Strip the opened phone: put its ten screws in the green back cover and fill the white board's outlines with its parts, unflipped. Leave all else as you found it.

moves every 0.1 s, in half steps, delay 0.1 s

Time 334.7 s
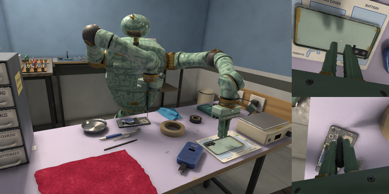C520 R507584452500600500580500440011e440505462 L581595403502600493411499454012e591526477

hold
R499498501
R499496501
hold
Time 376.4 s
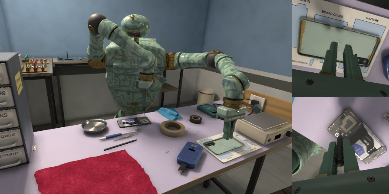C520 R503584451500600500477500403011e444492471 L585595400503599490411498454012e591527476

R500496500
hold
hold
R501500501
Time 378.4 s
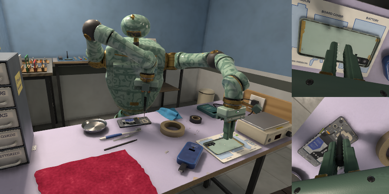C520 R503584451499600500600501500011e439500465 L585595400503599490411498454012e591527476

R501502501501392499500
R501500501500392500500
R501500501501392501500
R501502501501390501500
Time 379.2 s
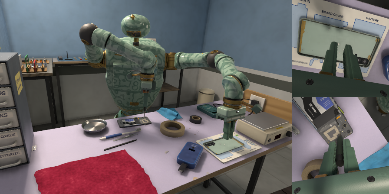C520 R504584451500600500492500600011e437504462 L585595400503599490411498454012e591527476

R500500503501392501500
R500500503501392501500
R499500501503394500500
R499500501503394500500
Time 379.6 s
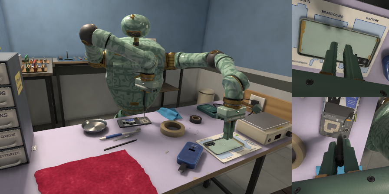C520 R504584451499600500422500562011e437505461 L585595400503599490411498454012e591527476

R497500503500392500500
R497500503500392500500
R499500501501392501500
R499500501501392501500
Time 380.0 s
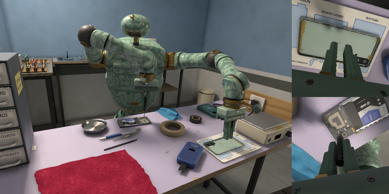C520 R503584451501600499401500486011e435506460 L585595400503599490411498454012e591527476

R499500501501400501500
R499500501501438501500
hold
R500500500500496500500
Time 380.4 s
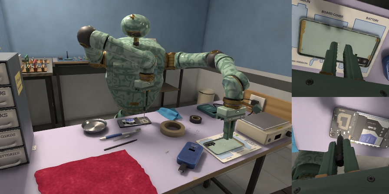C520 R503584451500600500431500427011e435507460 L585595400503599490411498454012e591527476

hold
hold
R499496501
R500490503499504501500
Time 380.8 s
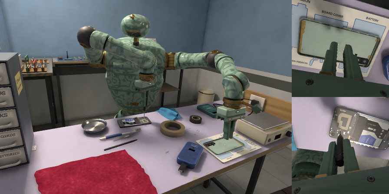C520 R503584451500600500433500426011e435507460 L585595400503599490411498454012e591527476

R500488503500514500500
R501490501500530500500
R501494501499566499500e503490506
R501494501499598499500
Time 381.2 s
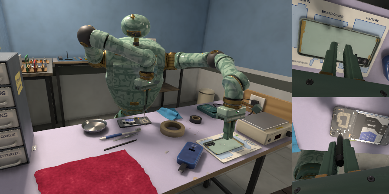C520 R503582451500600500425500434011e435506460 L585595400503599490411498454012e591527476

R501496501499612499500
R501498501499614499500
R501498501499614499500
R501498501499614499500
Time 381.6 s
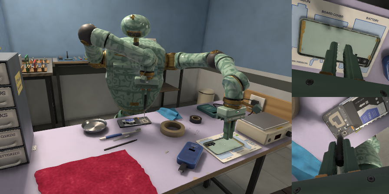C520 R503582451500600500400500508011e436504461 L585595400503599490411498454012e592527477

R501500501499614499500e504488507
R500500500499614499500
R500498500499616499500
R500498500499616499500
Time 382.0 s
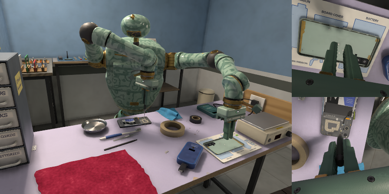C520 R504582451500600500441500581011e437503462 L585595400503599490411498454012e591527477

R500500500499614499500
R500500500499614499500
R500498500499614499500
R500498500499614499500e507486510
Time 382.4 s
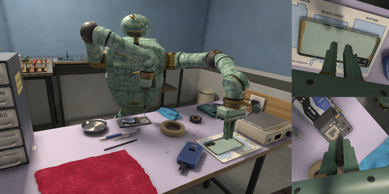C520 R504582451500600500524500597011e437502463 L585595400503599490411498454012e591527476

R499498501499614499500
R499498501499616499500
R497498500499616499500
R497500500499614499500
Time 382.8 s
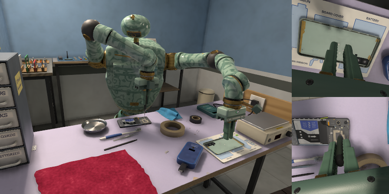C520 R504582451500600500590500544011e438499465 L585595400503599490411498454012e592527477

R499500501499614499500
R499498501499616499500
R497498503500614500500
R498498504500614500500e515482516
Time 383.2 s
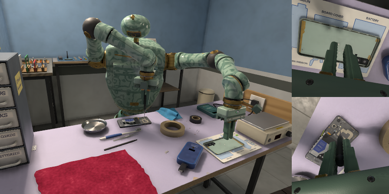C520 R503582451500600500591500460011e439497467 L585595400503599490411498454012e592527476

R499498501499616499500
R499498501499616499500
R500500503499614499500
R500498503499606499500
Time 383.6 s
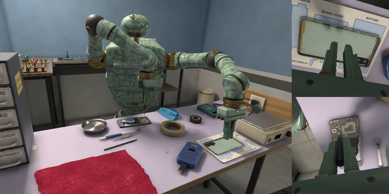C520 R503582451500600500528500404011e442493470 L585595400503599490411498454012e591527476

R500498503500566500500
R499498501500524500500
hold
hold
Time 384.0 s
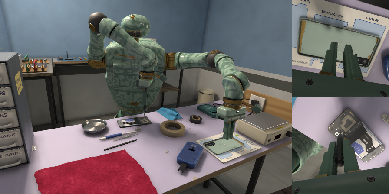C520 R503582451500600500477500403011e444491472 L585595400503599490411498454012e591527476

R500504503
R500510503
R500510500
R500506500
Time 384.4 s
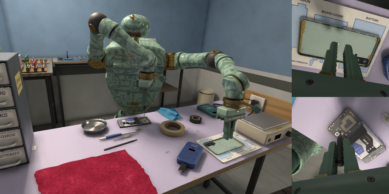C520 R503583451500600500477500403011e444491472 L585595400503599490411498454012e591527476

hold
hold
R499502501500484500500
R499502501500464500500
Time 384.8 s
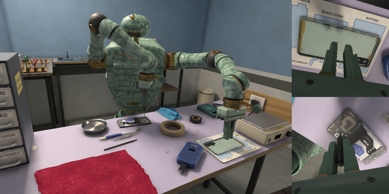C520 R503584451500600500477500403011e445492472 L585595400503599490411498454012e591527477

R500502500501444501500
R500502500501426501500
R500502500500408500500
R500502500500396500500
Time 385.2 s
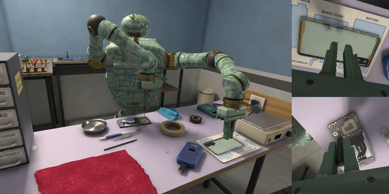C520 R503584451500600500517500401011e443494470 L585595400503599490411498454012e591527476

R500502500501392501500
R501502499501392501500
R501502501501392501500
R501502501500390500500
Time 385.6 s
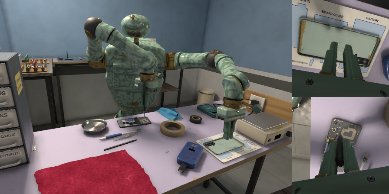C520 R503584451500600500582500443011e441497467 L585595400503599490411498454012e591527476

R501502501501390499500
R501502501503392500500
R501502501501390501500e497508494
R501502501500390500500
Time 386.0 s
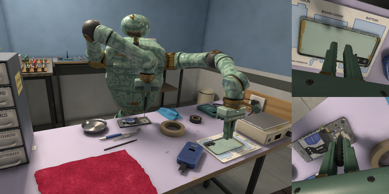C520 R504584451500600500598500520011e439500464 L585595400503599490411498454012e591527476

R501502501500390500500
R501502501501390499500
R501502501503390500500
R501502501501390501500
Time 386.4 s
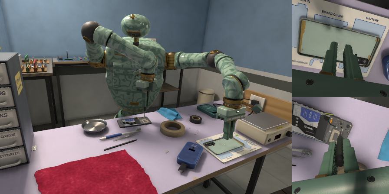C520 R504584451500600500552500585011e438502463 L585595400503599490411498454012e591527476

R500502503500392500500
R500502503501392499500
R500502503503390500500
R500500503501390501500
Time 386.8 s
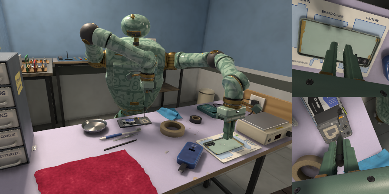C520 R504584451500600500473500596011e437504462 L585595400503599490411498454012e591527476

R500500503500390500500
R499500501503390500500e496502498
R499500501503392500500
R499500501501394501500
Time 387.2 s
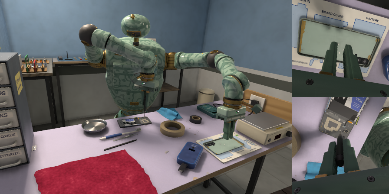C520 R504584451500600500411500545011e436505461 L585595400503599490411498454012e591527476

R497500503500392500500
R497500503501392501500
R497500500501392501500
R497500500501400501500
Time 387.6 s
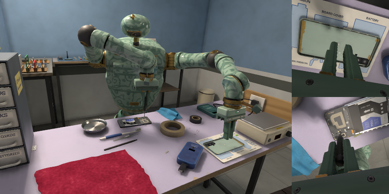C520 R503584451500600500406500466011e435506460 L585595400503599490411498454012e591527477

R499500501499438501500
R500500500499478501500
R500500500
hold
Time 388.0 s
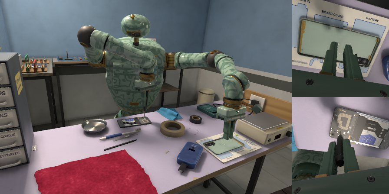C520 R503584451500600500432500426011e435506460 L585595400503599490411498454012e591527477

hold
R499496501
R500492503
R500490503500510500500
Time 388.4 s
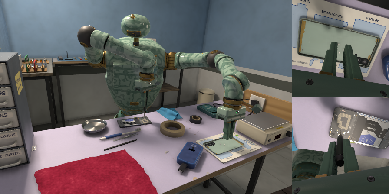C520 R503584451500600500432500427011e435506460 L585595399503599490411498454012e591527476

R500490503500524500500
R501492501500554500500
R501494501499586499500e505490506
R501496501499604499500
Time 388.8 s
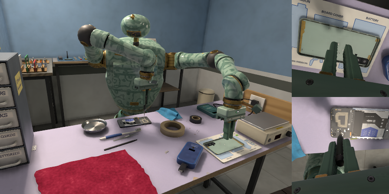C520 R503582451500600500413500450011e435505461 L585595399503599490411498454012e591527476

R501496501499610499500
R501498501499612499500
R501500501499610499500
R501500501499610499500
